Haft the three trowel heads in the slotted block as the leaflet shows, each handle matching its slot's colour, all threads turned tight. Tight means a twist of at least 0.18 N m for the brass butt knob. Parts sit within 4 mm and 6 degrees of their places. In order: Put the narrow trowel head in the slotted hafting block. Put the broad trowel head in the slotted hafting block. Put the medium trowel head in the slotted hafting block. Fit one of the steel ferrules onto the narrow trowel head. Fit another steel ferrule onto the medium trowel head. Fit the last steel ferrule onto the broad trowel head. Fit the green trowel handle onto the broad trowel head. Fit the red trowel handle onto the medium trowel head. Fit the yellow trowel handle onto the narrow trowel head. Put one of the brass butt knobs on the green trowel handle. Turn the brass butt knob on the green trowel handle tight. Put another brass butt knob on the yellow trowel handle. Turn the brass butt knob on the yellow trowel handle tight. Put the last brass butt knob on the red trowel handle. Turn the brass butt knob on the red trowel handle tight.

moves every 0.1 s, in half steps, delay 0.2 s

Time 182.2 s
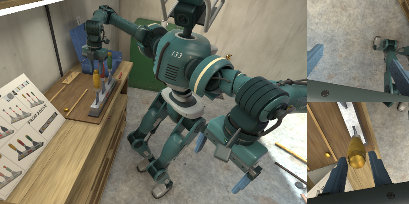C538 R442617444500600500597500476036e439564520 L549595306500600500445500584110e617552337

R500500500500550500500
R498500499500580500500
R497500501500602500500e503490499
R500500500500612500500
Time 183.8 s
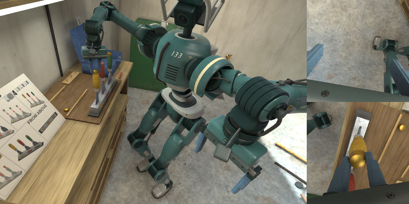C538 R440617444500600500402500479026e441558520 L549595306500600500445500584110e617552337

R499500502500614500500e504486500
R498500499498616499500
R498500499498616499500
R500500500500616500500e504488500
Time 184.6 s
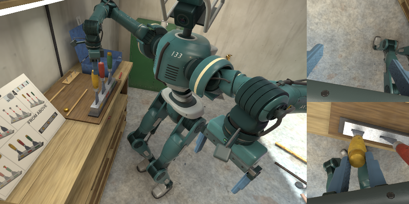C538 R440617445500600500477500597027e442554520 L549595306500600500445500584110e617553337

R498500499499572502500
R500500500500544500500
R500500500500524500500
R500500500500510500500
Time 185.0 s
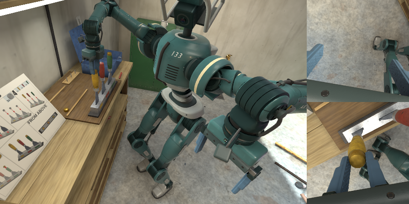C538 R439617445500600500546500589027e443552520 L549595306500600500445500584110e617552337

R500500500500506500500
hold
hold
R500500500500500500512
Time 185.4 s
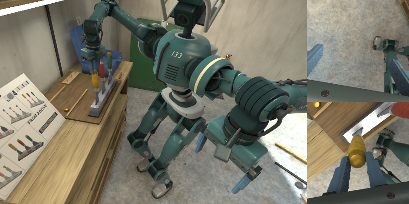C538 R439617445500600500552500585026e443552520 L549595306500600500445500584110e617552337

hold
hold
hold
hold
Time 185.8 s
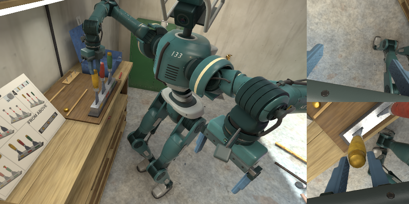C538 R439617445500600500553500585038e443552520 L549595306500600500445500584110e617552337

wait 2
R497500501
hold
R497500501
hold
R498500499500500500462
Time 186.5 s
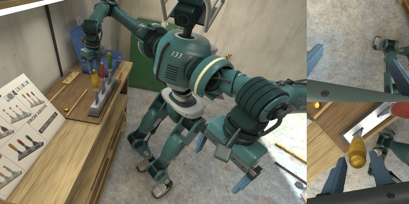C538 R439617445500600500553500585038e443552520 L549595306500600500445500584110e617552337

R500500500
hold
hold
hold
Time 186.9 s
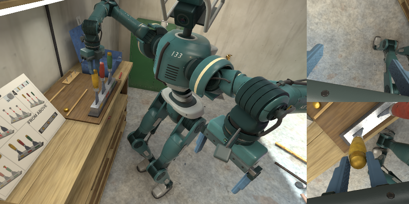C538 R439617445500600500553500585027e443552520 L549595306500600500445500584110e617552337

hold
R500500500500508500500
R500500500500520500500
R500500500500530500500
R500500500500536500500e503490497
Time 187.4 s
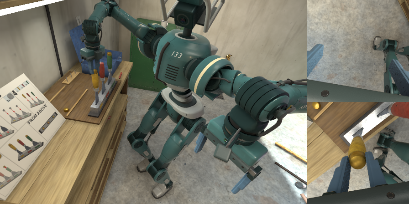C538 R439617445500600500558500582027e443552520 L549595306500600500445500584110e617552337

R500500500500534500500
R500500500500524500500
R500500500500512500500
R500500500500508500500
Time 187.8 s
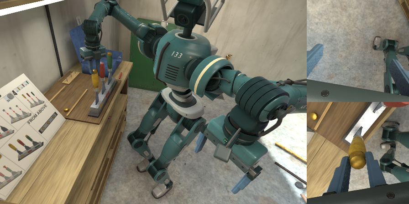C538 R439617445500600500573500568026e444551520 L549595306500600500445500584110e617552337

hold
hold
R500500500500500500513
hold
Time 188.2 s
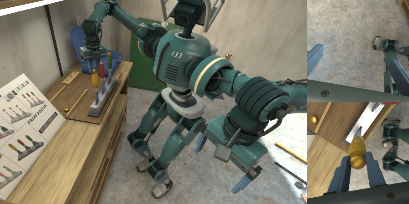C538 R439617445500600500576500565025e444551520 L549595306500600500445500584110e617552337

hold
hold
hold
hold
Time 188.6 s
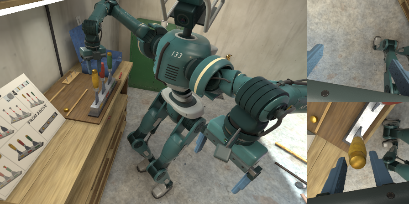C538 R439617445500600500576500565038e444551520 L549595306500600500445500584110e617552337

R500500500500500500462
hold
hold
hold
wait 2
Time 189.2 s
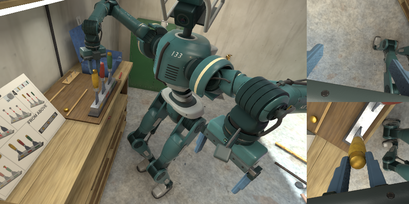C538 R439617445500600500576500565026e444551520 L549595306500600500445500584110e617552337

R500500500500506500500
R500500500500512500500
R500500500500518500500
R500500500500520500500
R500500500500516500500
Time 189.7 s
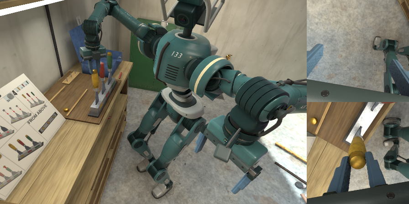C538 R439617445500600500579500561026e444551520 L549595306500600500445500584110e617552337

R500500500500512500500
R500500500500510500500
R500500500500508500500
hold
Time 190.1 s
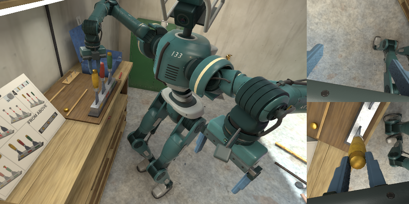C538 R439617445500600500585500553026e444550520 L549595306500600500445500584110e617552337

hold
R500500500500502500512
hold
R500500500500500500500
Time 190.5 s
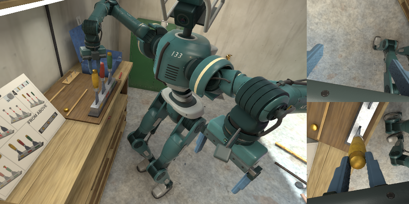C538 R439617445500600500586500550026e444550520 L549595306500600500445500584110e617552337

hold
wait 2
R500500500500500500462
hold
hold
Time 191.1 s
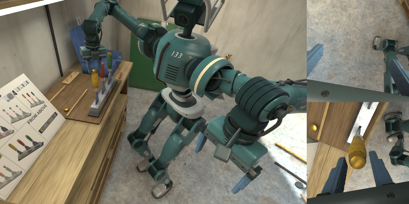C538 R439617445500600500586500550038e444550520 L549595306500600500445500584110e617552337

hold
hold
hold
R500500500500506500500
R500500500500518500500
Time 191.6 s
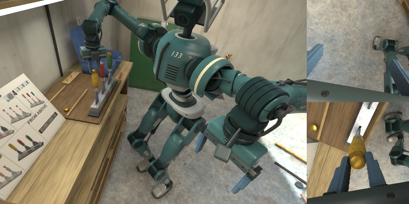C538 R439617445500600500586500550026e444550520 L549595306500600500445500584110e617552337

R498500499500528500500
R498500499500530500500
R498500499500526500500
R500500500500518500500
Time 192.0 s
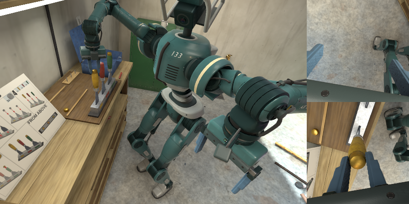C538 R439617445500600500593500536027e444550519 L549595306500600500445500584110e617552337

R500500500500512500500
R500500500500508500500e503492499
hold
hold
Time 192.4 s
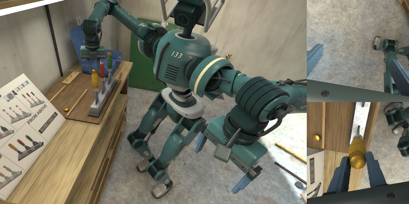C538 R439617445500600500596500527026e444549519 L549595306500600500445500584110e617552337

hold
R500500500500502500512
hold
hold
hold
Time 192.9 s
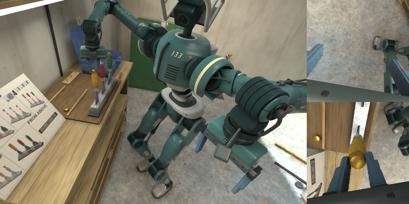C538 R439617445500600500596500526028e444549519 L549595306500600500445500584110e617552337

hold
hold
R500488500
R500476500
R498470499500498500500
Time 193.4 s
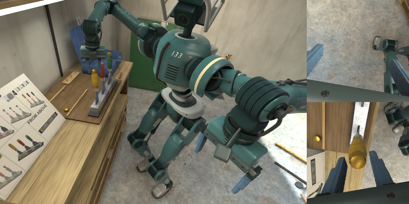C538 R439617445500600500597500526038e444549519 L549595306500600500445500584110e617552337

R494470499500496500504
R482472496500490500500
R469474491500482500500
R456474487500472500500
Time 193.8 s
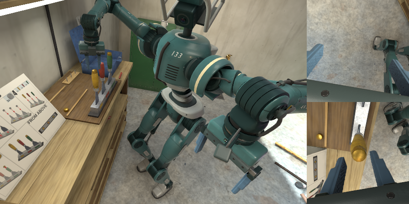C538 R438610445500600500596500528042e445548520 L549595306500600500445500584110e617552337

R446476484500466500500
R443488485500462500500
R448504488500462500500
R453518488500462500500
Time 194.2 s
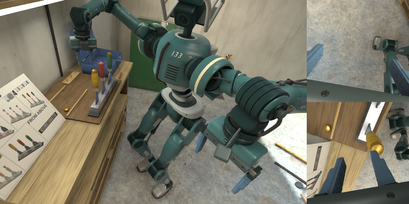C538 R427605442500600500586500550042e443547515 L549595306500600500445500584110e617552337

R455530488500462500500
R455546488500460500500
R457558489499460502500
R457572487499462502500e485522476
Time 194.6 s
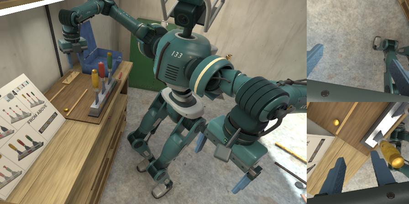C538 R417611439501600500569499572042e440551511 L549595306500600500445500584110e617552337

R459580488500462500500e484526473
R463584490500462500500
R465586491499462502500
R468582492499462502500
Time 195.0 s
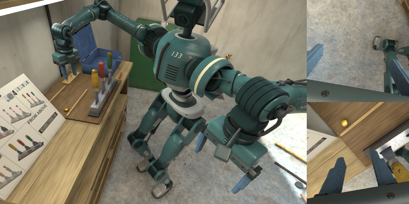C538 R408627437501600500546499589042e436557506 L549595306500600500445500584110e617553337

R473578492500462500500
R476576494498462499500
R478576495498462499500
R480578495499462502500
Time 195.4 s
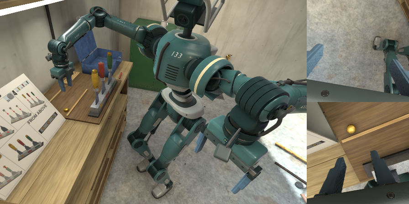C538 R403642436500600501524499597042e434563502 L549595306500600500445500584110e617553337

R481578494499462502500
R483580494500466500500
R486574496500474500500
R492556499499484502500
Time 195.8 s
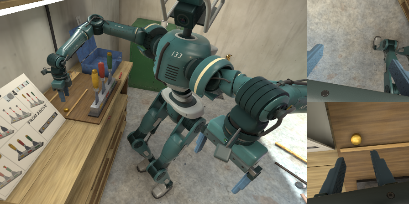C538 R398661435500600500493500600042e431575495 L549595306500600500445500584110e617553337

R496534500
R498514499
R500504500500500500500
hold
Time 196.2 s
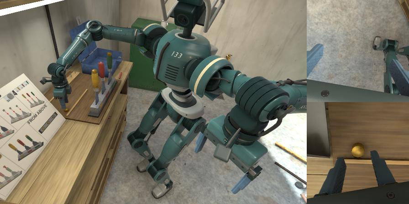C538 R397669434500600500486500599042e431579493 L549595306500600500445500584110e617553337

R500500500
R500502500
R500510500
R500520500
R500532500
R500540500e500514485
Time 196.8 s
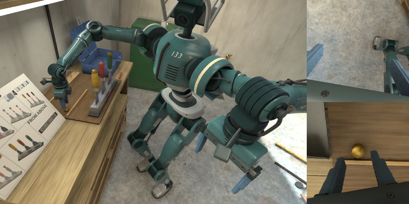C538 R397670434500600500486500599042e431581492 L549595306500600500445500584110e617553337

R500534500
R500524500
hold
hold
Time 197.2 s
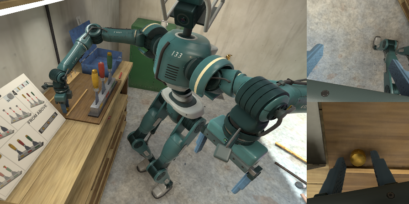C538 R397677434500600500486500599042e431583490 L549595306500600500445500584110e617552337

hold
R500500500
R500500500500500500460
R500500500500500500460
R500500500500500500460
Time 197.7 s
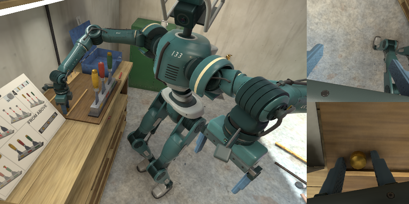C538 R397678434500600500486500599042e431584490 L549595306500600500445500584110e617552337

R500500500500500500466
hold
hold
hold
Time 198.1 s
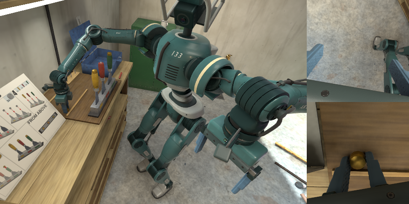C538 R397678434500600500486500599026e431584490 L549595306500600500445500584110e617552337

hold
R500488500
R500474500
R500468500500498500500
R502470501500496500500
R503470503500486500500
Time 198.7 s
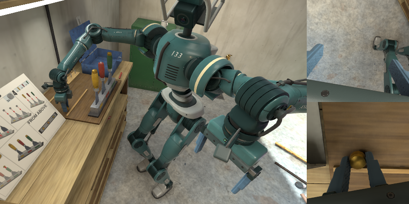C538 R397675434500600500486500599026e431583490 L549595306500600500445500584110e617552337

R504468506500478500500
R507464508501468498500
R509458509501464498500
R510456511500460500500
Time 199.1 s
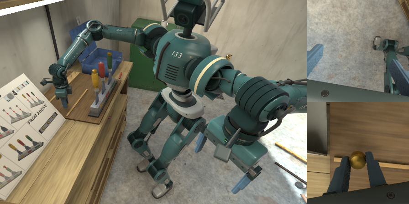C538 R398669435500600500474500597026e431579493 L549595306500600500445500584110e617552337

R510456511500460500500
R510458511500460500500
R511458509500460500500
R510456511500460500500
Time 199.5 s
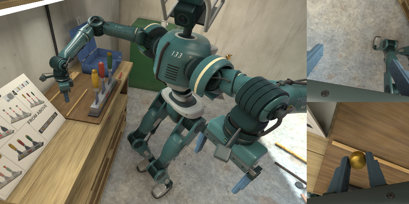C538 R400660437500600500448500585026e431575498 L549595306500600500445500584110e617552337

R510456511501460498500
R510458511501460498500
R512456512500460500500
R511456514500460500500
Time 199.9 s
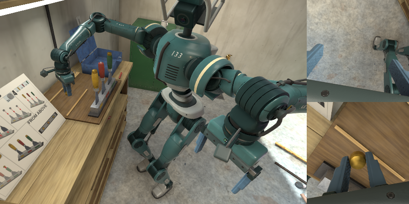C538 R402651440500600500425500567026e433571504 L549595306500600500445500584110e617552337

R513454515500460500500
R513456515501460498500e510480522
R513454515500460500500e511482525
R515452515500462500500e511484525
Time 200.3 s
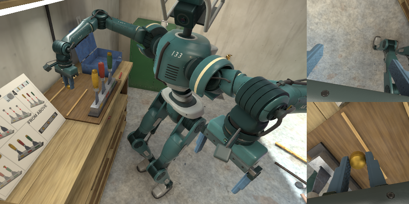C538 R405640443500600500408500539026e435567510 L549595306500600500445500584110e617552337

R519452517500460500500e513482525
R520452520501460498500e513486525
R520452520501460498500
R519452522500462500500
